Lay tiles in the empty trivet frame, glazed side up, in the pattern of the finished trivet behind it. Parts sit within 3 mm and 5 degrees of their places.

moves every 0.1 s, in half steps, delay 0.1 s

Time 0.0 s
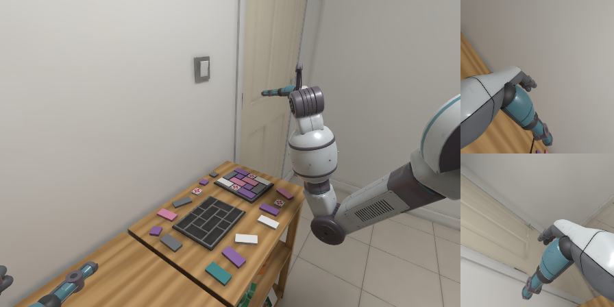C528 R548547479444518581583509555119t521486652i530630654m506630655e592644404 L425586310494509599599492507119t521513652i530370654m506370654e546647238

hold
Ri499500500m500498500
Ri497500500m500476498
Ri494500500m501446482
Ri493500499m502434454
Rm502453449
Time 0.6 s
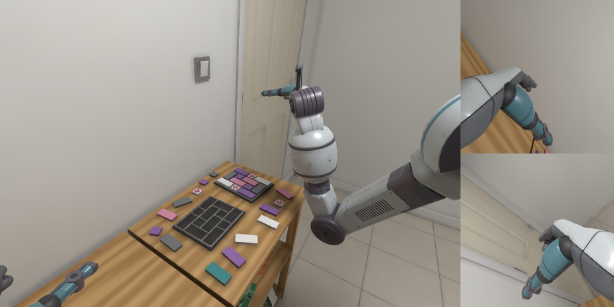C528 R548547479444518581583509555094t521486652i524628654m507574634e592644404 L425586310494509599599492507119t521513652i530370654m506370654e546647238

Rm502480464
hold
Rm500498492
Ri499499500m500500494
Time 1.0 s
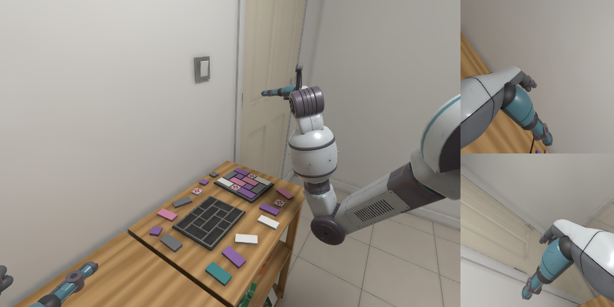C528 R548547479444518581583509555083t521486652i522625654m508554598e592644404 L425586310494509599599492507119t521513652i530370654m506370654e546647238

Rt500503501i499496500
Rt500507501i500493500
Rt500510501i500494499
Rt500511501i500493499
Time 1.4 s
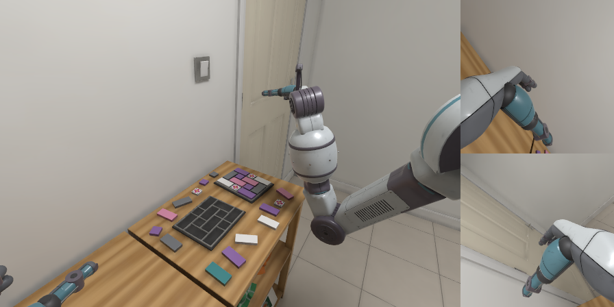C528 R548547479444518581583509555071t522493653i522616655m508555593e592644404 L425586310494509599599492507119t521513652i530370654m506370654e546647238

Rt500510500i500493499
Rt500510500i500491500
Rt500511500i500490500
Rt500511500i500489500
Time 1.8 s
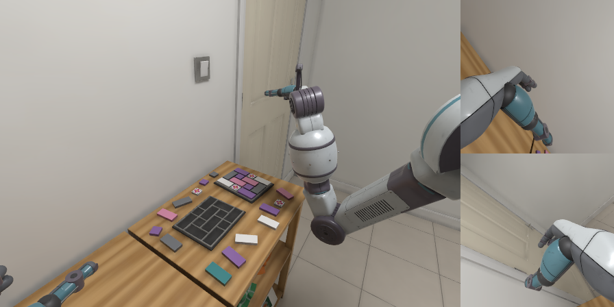C528 R548547479444518581583509555055t522505653i521607655m508555593e592644404 L425586310494509599599492507119t521513652i530370654m506370654e546647238

Rt500510500i500489500
Rt500510500i501489500
Rt500510500i500495500
Rt500509500i500495500
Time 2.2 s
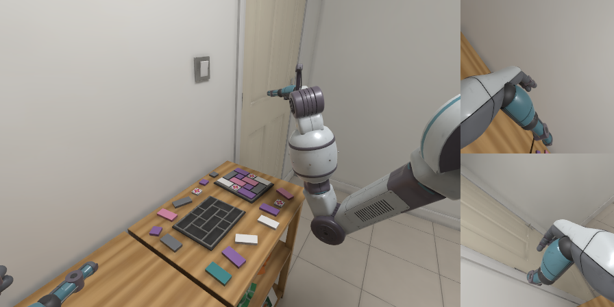C528 R548547479444518581583509555036t522518654i522593655m508555593e592644404 L425586310494509599599492507119t521513652i530370654m506370654e546647238

Rt500502499i500495499
Rt501513498i503482497m500500497
Rt500501500i500499500m500500501
Rt500501500i500500501m500500501
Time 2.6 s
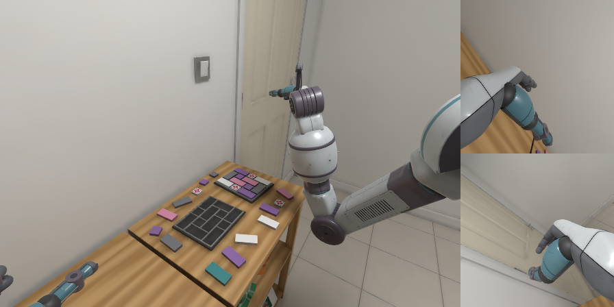C528 R548547479444518581583509555019t522528652i524582653m508554591e592644404 L425586310494509599599492507119t521513652i530370654m506370654e546647238

Rt499497501i498508502
hold
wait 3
R500502500 L500498500
L500492500e498492489
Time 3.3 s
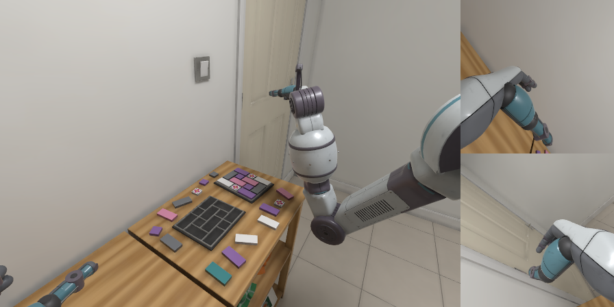C528 R548547479444517581583509555025t521526653i522589655m508554593e592644404 L425586310494509599599492507119t521513652i530370654m506370654e545647239

R500502500e512496491 L500486500e499484482
Re518494486 L500480500e500476483
Re523490482 L500478500e501472486
Re527488480 L500472500e501468486
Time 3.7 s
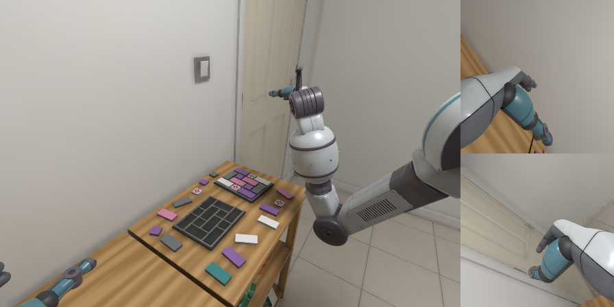C528 R548547479444517581583509555025t521526653i522589655m508554593e595643401 L425582310494509599599492507119t521513652i530370654m506370654e545642235

R500504500e531486478 L500468500e501464486
Re533484475 L500464500e501460486
Re536480472 L501460498e502456487
R500502500e539476471 L501456498e502452487
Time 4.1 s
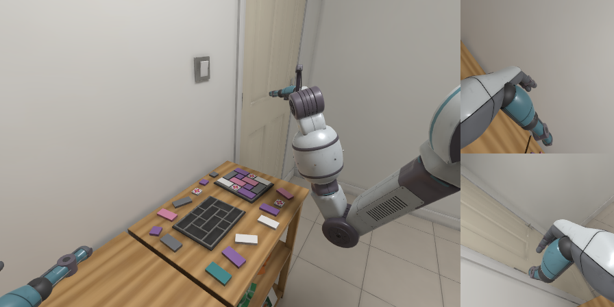C528 R548548479444517581583509555025t521526653i522589655m508554593e602639396 L425575310494509599599492506119t521513652i530370654m506370654e545634232

Re540474470 L500456500499500502500e501450488
Re540472470 L500456500e503450490
Re538470468 L500456500e503448490
Re538468468 L500454500e504448491
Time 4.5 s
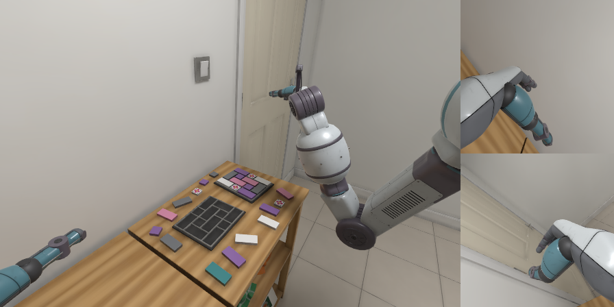C528 R548548479444517581583509555025t521526653i522589655m508554593e608635391 L425566310494510599600493506119t521513652i530370654m506370654e545625230

Re539466471 L500460500e507448490
R502500501e539464471 L500464500500500500500e509448492
R502500501e536462472 L500466500e510448493
Re531466475 L500470500e510454493
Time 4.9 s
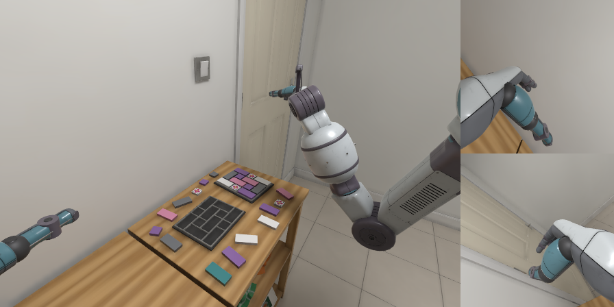C528 R548548479444517581583509555025t521526653i522589655m508554593e618626383 L425556310494509599600493506119t521513652i530370654m506370654e546611228

Re524472481 L498476499e506462492
R500500500e518478486 L498486499e506470492
R500496500e510482490 L500488500e505476494
R500496500e505488494 L500494500501500498500e503484492
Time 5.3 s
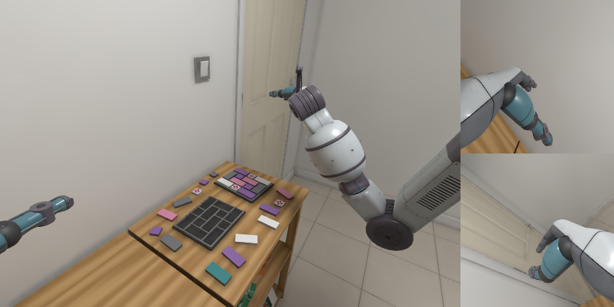C528 R548548479444517581583509556025t521526653i522589655m508554593e622621380 L425551309494509599600493506119t521513652i530370654m506370654e547605227

Re502494497 L500500500500500497500e502492491
L500500500e499496494
hold
L500498500
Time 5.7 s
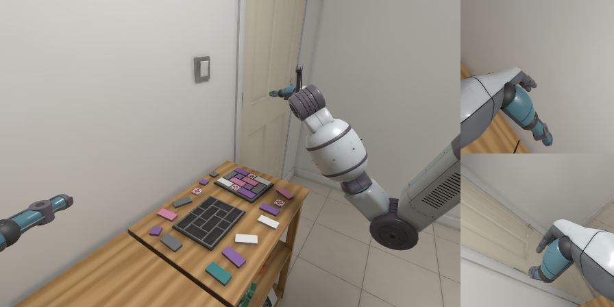C528 R548548479444518581583509556025t521526653i522589655m508554593e623620379 L425551309494510599599492506119t521513652i530370654m506370654e548603225

hold
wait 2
R499494502504500501500
R494486505509500502500
R490480507513500502500
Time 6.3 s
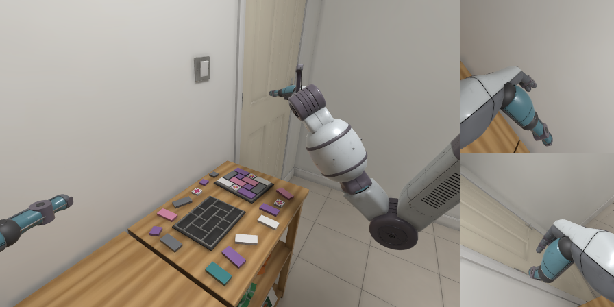C528 R548547479444516581583509556025t521526653i522589655m508554593e623620379 L425551309494510599599492506119t521513652i530370654m506370654e548603225

R484472508519498504500
R478466509526496505500
R472460507531492505500
R463456503535490506500
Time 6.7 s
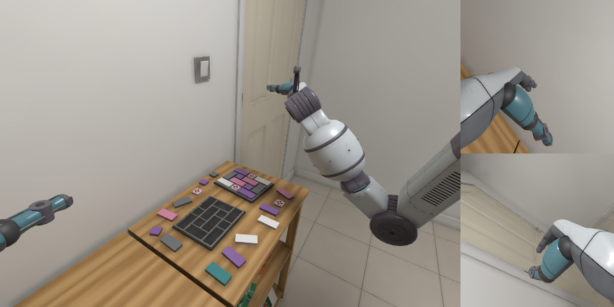C528 R543540481442501581581501558025t521526653i522589655m508554593e627619385 L425551309494510599599492506119t521513652i530370654m506370654e548603225

R456454500538486506500
R447454491541480505500
R437458481545474503500
R427468471544468500500
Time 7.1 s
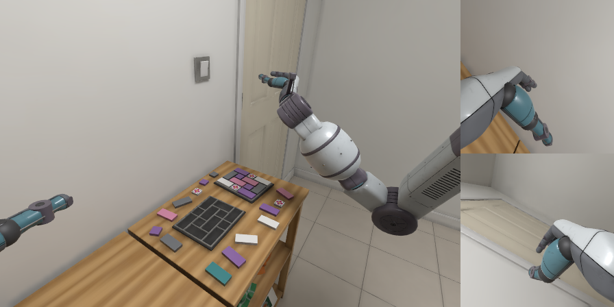C528 R534530480435480573576489564025t521526653i522589655m508554593e631617392 L425551309494510599599492506119t521513652i530370654m506370654e548603225

R417482461544462498500e543480559
R410498451543454492500e546476559
R405520443541448485500e549472561
R405544437535444479500e550468567
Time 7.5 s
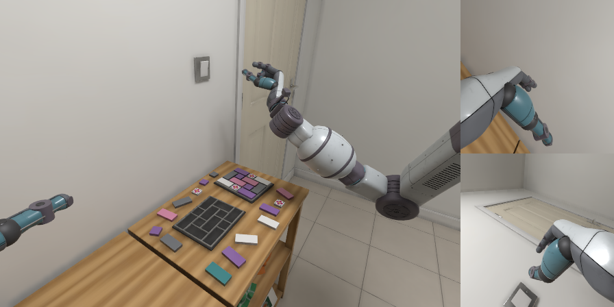C528 R516525471418463544556464575025t521526653i522589655m508554593e639613404 L425551309494510599599492506119t521513652i530370654m506370654e548603225

R407572434529442471500e549462568
R411592435523442465500e543458569
R416602438519444457500e532452571
R423604446517448450500e520450574
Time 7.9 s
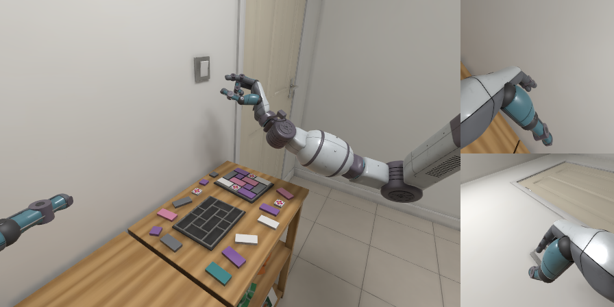C528 R493543454402480495508439578025t521526653i522589655m508554593e650604420 L425551309494510599599492507119t521513652i530370654m506370654e548603225

R433594453515452449500e504444575
R442588460515458449500
R457582471515462449500
R473584480515464449500
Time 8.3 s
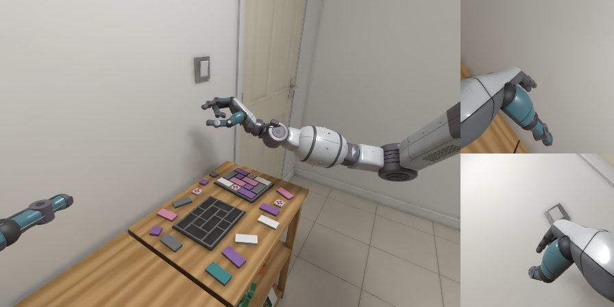C528 R480562444407512466466436569025t521526653i522589655m508554593e649595431 L425551310494510599599492507119t521513652i530370654m506370654e548603225

R490582493515468449500
R504580505514472451500
R517576515513476452500
R526568522510478453500
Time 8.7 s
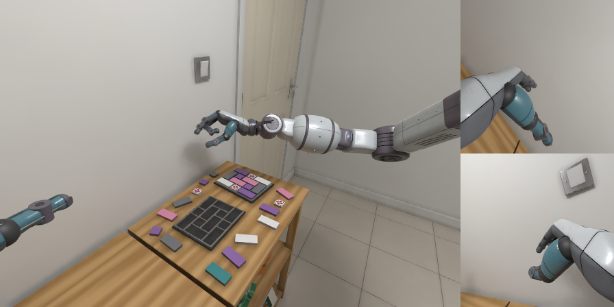C528 R478584441431551448427452549025t521526653i522589655m508554593e647580447 L425551309494510599599492507119t521513652i530370654m506370654e548603225

R536560529510482456500
R541552532511486458500
R542544534508488462500
R543536536506490465500
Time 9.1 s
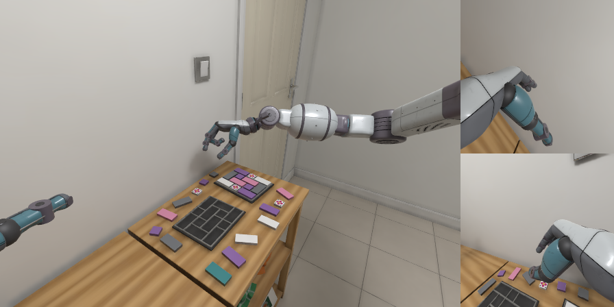C528 R486597446454570445412472538025t521526653i522589655m508554593e648570453 L425551309494510599599492507119t521513652i530370654m506370654e548603225

R541530532505492469500
R537524530506496475500
R533518527504496481500
R526510522502496484500
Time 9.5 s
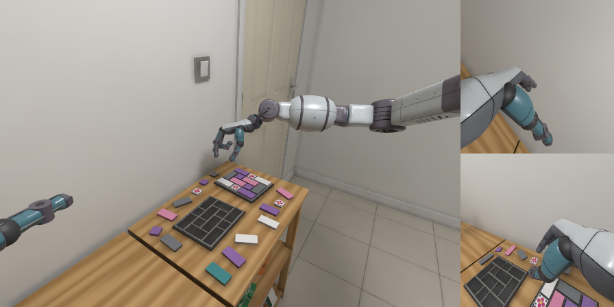C528 R496604453474580446406492533025t521526653i522589655m508554593e648562458 L425551309494510599599492507119t521513652i530370654m506370654e548603225

R519508514501498488500
R508504509502500494500
R503502502
hold
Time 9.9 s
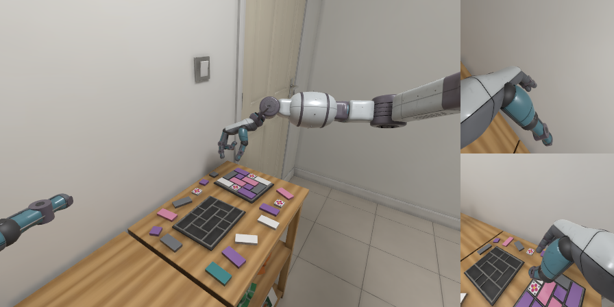C528 R501606457482583447405500531025t521526653i522589655m508554593e649559460 L425551309494510599599492506119t521513652i530370654m506370654e548603225

hold
hold
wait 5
R488510496500502500500
R472524491500506500500
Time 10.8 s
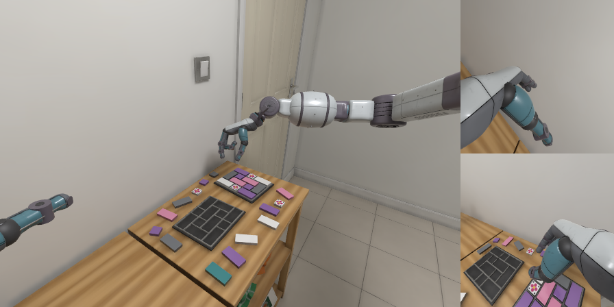C528 R500607457482583447405500532025t521526653i522589655m508554593e648560460 L425551309494510599599492506119t521513652i530370654m506370654e548603225

R451544486500510500500
R434556481500514500500
R422566477500516500500
R418568477500516500500
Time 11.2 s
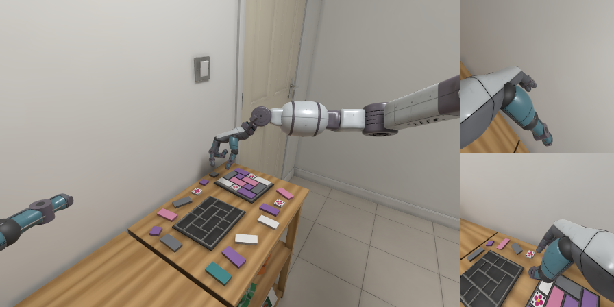C528 R489616454478583448408500539025t521526653i522589655m508554593e640566456 L425551309494510599599492507119t521513652i530370654m506370654e548603225

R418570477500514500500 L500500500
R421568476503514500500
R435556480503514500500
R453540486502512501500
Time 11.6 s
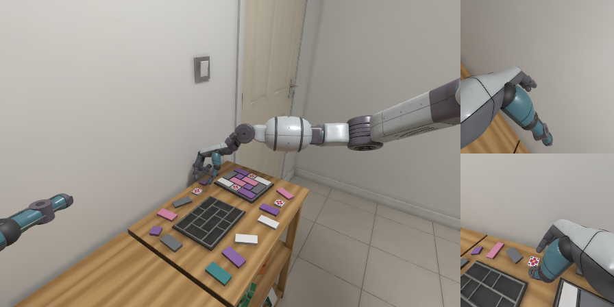C528 R472631449474583450412501547025t521526653i522589655m508554593e624577447 L425551310494510599599492507119t521513652i530370654m506370654e548603225

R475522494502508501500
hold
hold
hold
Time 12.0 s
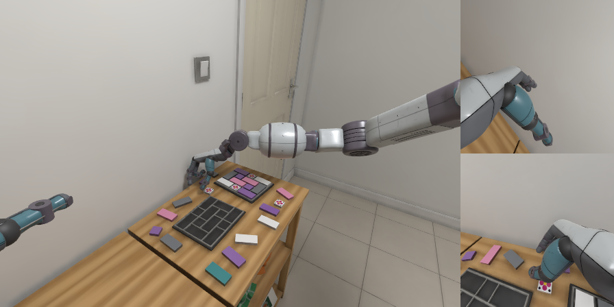C528 R467635448471583452414500551025t521526653i522589655m508554593e618580443 L425551310494510599599492506119t521513652i530370654m506370654e548603225

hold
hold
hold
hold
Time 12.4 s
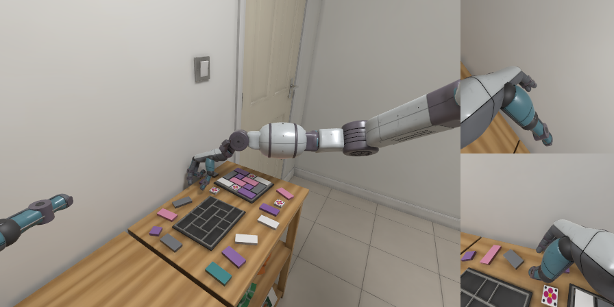C528 R467635448471583452414500552025t521526653i522589655m508554593e618580443 L425551310494510599599492506119t521513652i530370654m506370654e548603225

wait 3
R529488504
R561480508
R585494513503500500500
R588512512e583480529
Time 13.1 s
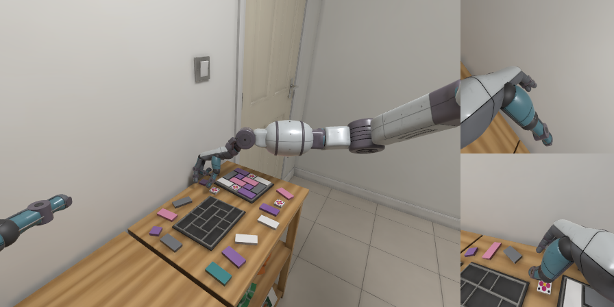C528 R478633450471584453414500552025t521526653i522589655m508554593e630578447 L425551309494510599599492506119t521513652i530370654m506370654e548603225

R557514507
R519506501
R500502497498498499500
hold
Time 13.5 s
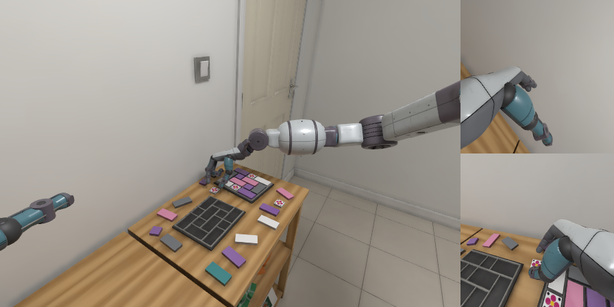C528 R486635450471584453414500552025t521526653i522589655m508554593e637576449 L425551309494510599599492507119t521513652i530370654m506370654e548603225

hold
R500498500
hold
hold
